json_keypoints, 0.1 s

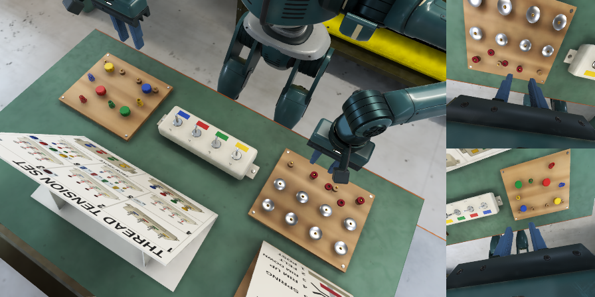R 404 -209 218, 0 0 -100, 0 -100 0, 34. L 387 296 106, -1 0 -100, 1 -100 0, 34. Base. Camera 734 225 706, -38 -21 -90, -53 85 3
{"right": {"points": [404.1, -209.5, 338.0, 404.4, -182.2, 218.1, 404.4, -236.0, 217.9]}, "left": {"points": [387.5, 295.8, 225.6, 386.8, 268.9, 105.6, 386.5, 322.7, 105.6]}, "base": [0.0, 0.0, 0.000]}

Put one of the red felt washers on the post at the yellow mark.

{"right": {"points": [404.8, -247.3, 306.0, 404.8, -222.4, 186.0, 404.8, -272.1, 186.0]}, "left": {"points": [383.8, 300.1, 198.6, 383.3, 275.3, 78.6, 382.8, 325.0, 78.7]}, "base": [-0.2, -0.1, 0.000]}
